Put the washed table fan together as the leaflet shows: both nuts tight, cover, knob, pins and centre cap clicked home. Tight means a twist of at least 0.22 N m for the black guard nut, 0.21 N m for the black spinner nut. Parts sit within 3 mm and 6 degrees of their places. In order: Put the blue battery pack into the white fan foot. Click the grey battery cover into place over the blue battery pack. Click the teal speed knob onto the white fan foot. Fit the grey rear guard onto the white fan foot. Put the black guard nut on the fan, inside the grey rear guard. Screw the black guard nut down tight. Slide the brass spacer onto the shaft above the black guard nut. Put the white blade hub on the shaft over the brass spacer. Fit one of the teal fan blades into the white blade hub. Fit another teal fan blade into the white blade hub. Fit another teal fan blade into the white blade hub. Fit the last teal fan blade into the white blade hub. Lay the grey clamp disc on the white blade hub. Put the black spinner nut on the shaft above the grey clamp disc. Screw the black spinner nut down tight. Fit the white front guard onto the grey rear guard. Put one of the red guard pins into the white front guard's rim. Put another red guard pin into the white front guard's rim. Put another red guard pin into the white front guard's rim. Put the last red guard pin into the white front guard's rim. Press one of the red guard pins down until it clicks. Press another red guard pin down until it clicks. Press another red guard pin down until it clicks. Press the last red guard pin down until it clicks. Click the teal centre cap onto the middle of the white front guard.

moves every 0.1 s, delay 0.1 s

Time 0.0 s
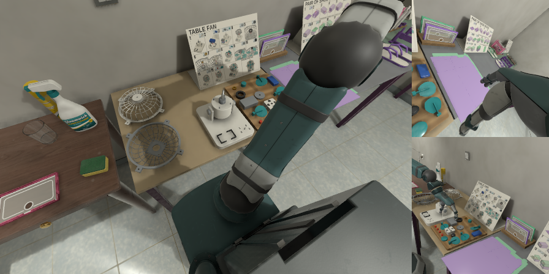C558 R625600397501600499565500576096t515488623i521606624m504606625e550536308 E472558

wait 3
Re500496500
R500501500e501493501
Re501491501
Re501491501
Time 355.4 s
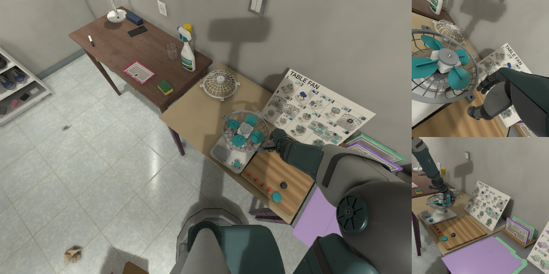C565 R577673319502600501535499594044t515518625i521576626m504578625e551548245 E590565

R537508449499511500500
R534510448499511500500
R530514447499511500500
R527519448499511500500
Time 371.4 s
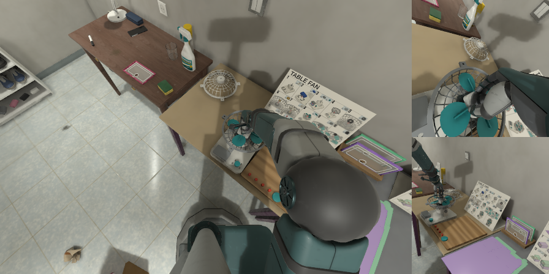C565 R544670340499599487511513598039t516522624i521573625m505578626e538554254 E590565

R515501496500503500500m499491498
R515501497500503500500i500499500m499490498
R515501494500503500500i500496500m500491498
R514501492501503500500i500494500m500494499
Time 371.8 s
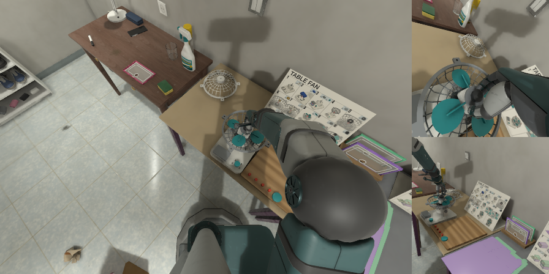C565 R549670340498599487515514598041t515520625i522578626m504574625e540554254 E590565

R510501500507502499500i499492499m501500500
R506501510514500497500i499490499m500504501
R502500517518499496500i499493499
R498500517518499497500i500499500
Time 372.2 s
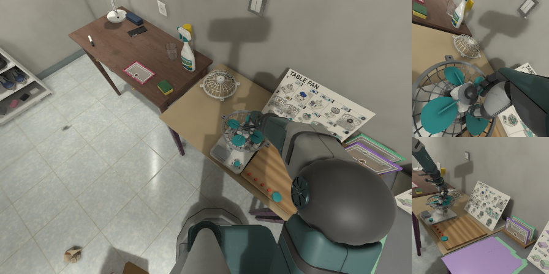C565 R553670342499600497518503598036t515520625i521572625m504570624e542554253 E590565

R494500509511499498500i500503500
R490499500505499499500
R488500499501498500500t503505500
R487500501500498500500t506505500
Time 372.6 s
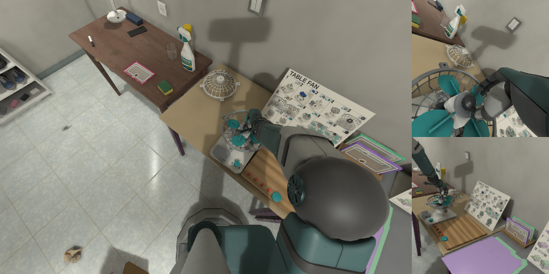C565 R551670346502599513515486598041t510517624i521572625m504573625e540554254 E590565

R489500505500498500500t507507499
R490500507499499501500t508508499
R489500500493499501500t506510499
R489499490486498502500t504511499
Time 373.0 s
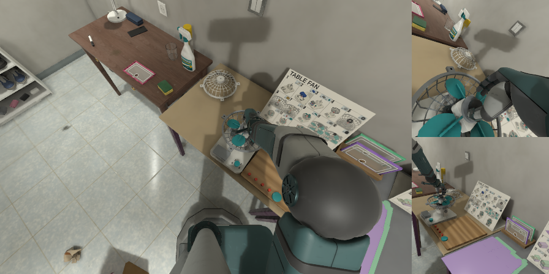C565 R547670347502599512513487598043t515515625i521573625m504573625e539555255 E590565

R491499483482499502500t501506499
R494500483482499502500t498499500
R501500492489500501500t497496501
R508501499495502501500t497496501
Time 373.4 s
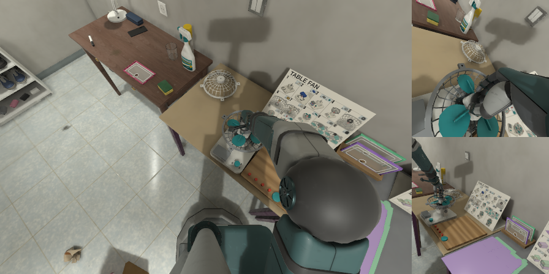C565 R543670341499600490511510599035t518525623i521573625m504577626e537553254 E590565

R513501498m500495499
R515501496500503500500m499494499
R515501496500503500500m499492499
R515500497500503500500m499490499
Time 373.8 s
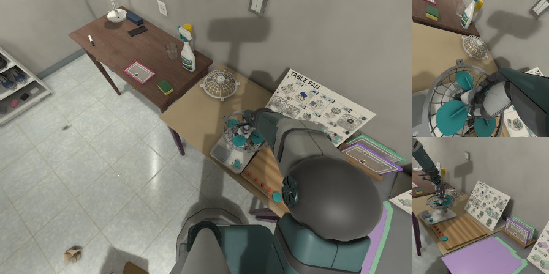C565 R547670340498599486513514598041t516521624i521574625m505579626e539554254 E590565

R515501494500503500500m500491499
R514501492501503500500i499494500m500494499
R510500499507502499500i499492500m500500499
R506500510514501497500i500491499m500503500
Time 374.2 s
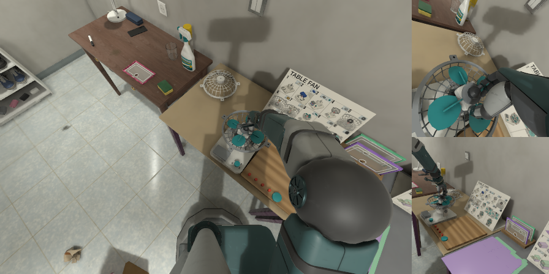C565 R552670339498599487517513598039t515521624i521579626m504569625e541554253 E590565

R502500517518499497500i500493499m500504501
R498500518518499497500i500499500
R494500509512499498500i500502500
R491499500505498499500i500503500
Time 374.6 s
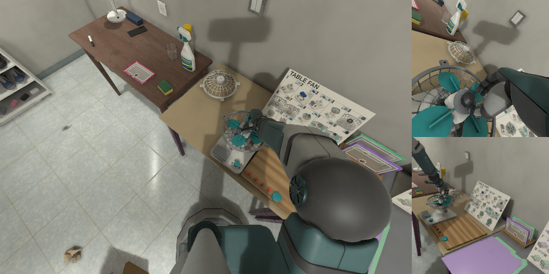C565 R553670346501600509517490598039t514518625i521570625m504573625e541555254 E590565

R488500499501498500500t504505500
R488500501500498500500t505506500
R492499502t507507500
Rt507509499
